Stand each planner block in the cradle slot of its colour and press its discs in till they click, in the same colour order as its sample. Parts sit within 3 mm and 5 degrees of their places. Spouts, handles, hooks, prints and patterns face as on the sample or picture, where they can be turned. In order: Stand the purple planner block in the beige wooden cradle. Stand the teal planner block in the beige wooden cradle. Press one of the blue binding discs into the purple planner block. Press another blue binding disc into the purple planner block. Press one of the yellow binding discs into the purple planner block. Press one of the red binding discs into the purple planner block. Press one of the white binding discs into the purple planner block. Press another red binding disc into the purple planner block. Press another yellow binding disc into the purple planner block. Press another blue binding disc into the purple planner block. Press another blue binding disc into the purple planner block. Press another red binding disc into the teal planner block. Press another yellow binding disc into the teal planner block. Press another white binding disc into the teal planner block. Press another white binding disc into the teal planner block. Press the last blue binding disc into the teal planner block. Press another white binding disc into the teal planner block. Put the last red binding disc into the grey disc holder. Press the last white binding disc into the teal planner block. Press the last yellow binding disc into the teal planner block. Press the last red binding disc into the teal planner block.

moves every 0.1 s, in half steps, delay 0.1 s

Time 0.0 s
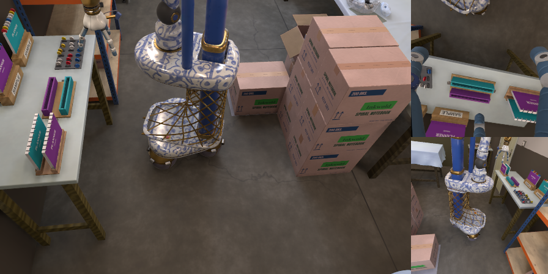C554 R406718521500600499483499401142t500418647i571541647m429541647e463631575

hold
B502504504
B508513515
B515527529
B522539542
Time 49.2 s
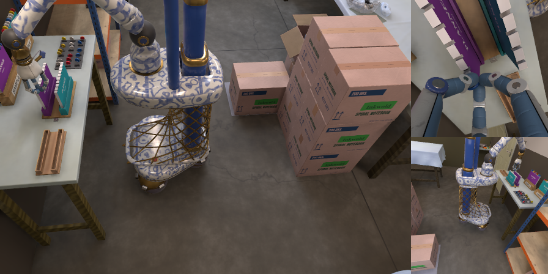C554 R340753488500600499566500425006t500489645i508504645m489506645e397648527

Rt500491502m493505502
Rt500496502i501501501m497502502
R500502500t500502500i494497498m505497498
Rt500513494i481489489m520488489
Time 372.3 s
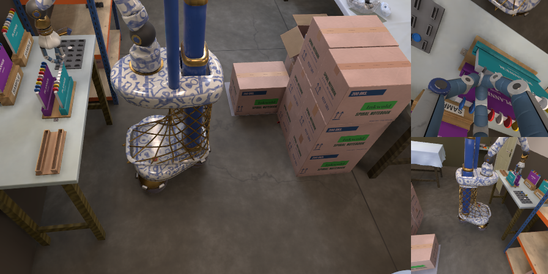C554 R348750532500600500513500401000t500492645i505506644m495506644e411639550

R505484471
R511492449
R515498430
R517502418
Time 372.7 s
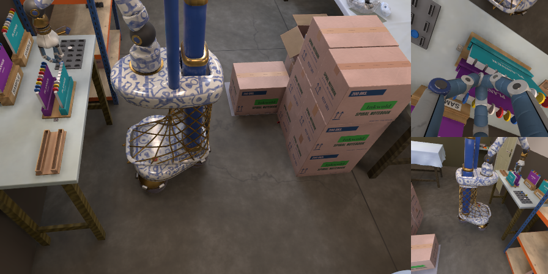C554 R349747526500600500513500401000t500492645i505506644m495506644e413638547

R516502415
R516502428
R512506447
R507512467
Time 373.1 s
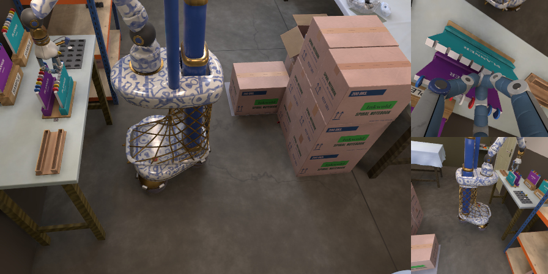C554 R353747509500600501513501401000t500492645i505506644m495506644e411638542

R503518483
R501514494
hold
hold
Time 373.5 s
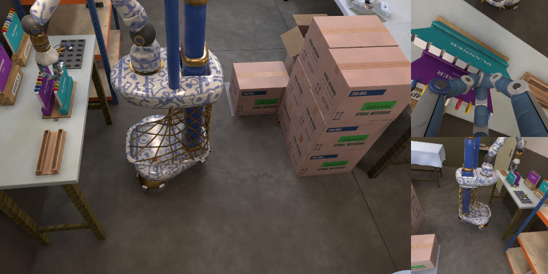C554 R353750505500600500513500401000t500492645i505506644m495506644e409640540

hold
R499502502500496500500
R499504502500492500500
R502512501
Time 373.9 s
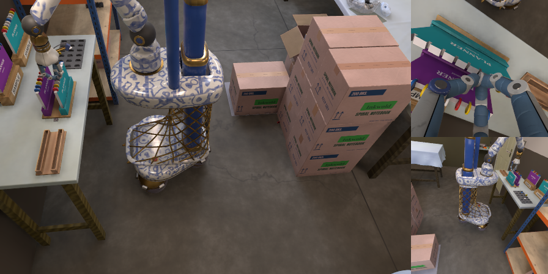C554 R353750505500600500515500401000t500492645i505506644m495506644e409640541

R502518501
R500520500
R498520499
R500520500i469479468
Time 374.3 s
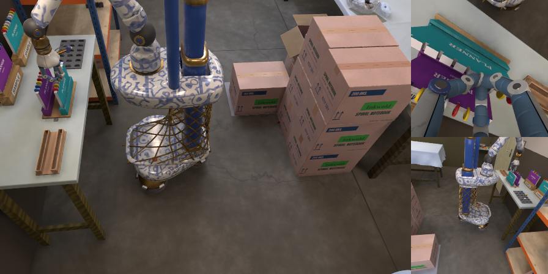C554 R353753505500600500516500401000t500492645i505506644m495506644e407641541

R500526500
R500526500
Rt500527480
Rm530479469
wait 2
R500514500
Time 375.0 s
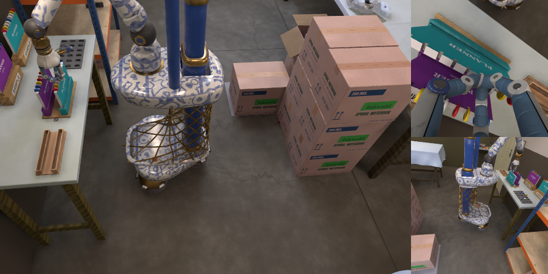C554 R353754505500600500516500401000t500493644i505506644m495506644e406641540

R500506500t500521486i475483478m524483478
R500504500t500508496i490494494m509494494
Rt500500499i500501500m500501500
Rt500499499i501501500m500501500
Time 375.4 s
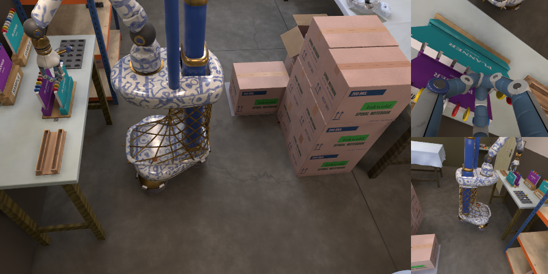C554 R354753505500600500516500401001t500491645i505506644m494506644e407641541

Ri501501500m499501500
Rt500499500i502501500m499501500
Rt500497500i503501500m497502500
hold
Rt500496500
Ri502501501m498501501
R500500500t500497501
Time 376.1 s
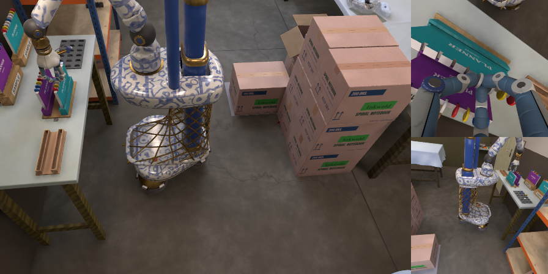C554 R354754505500600500516500401007t500488643i508508643m493508643e407641541

R500486500m498501501
R500470500i503501501m498501501
R501468503500504500500t500500501m497501501
R500478504500508500500t500499502i504500502m496500502
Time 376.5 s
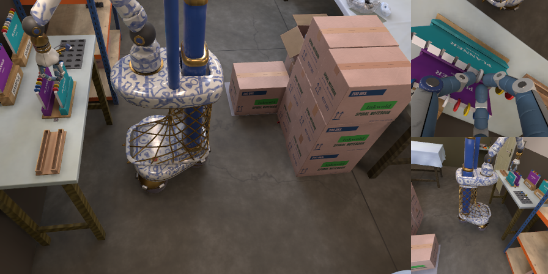C554 R354750505500600500516500401011t500486644i510509644m491509644e408640541

R499490502t500498502i504500502m495500502
Rt500497501i504500501
Rt500498501i503500501m497500501
Rt500502501i499498501m501499501
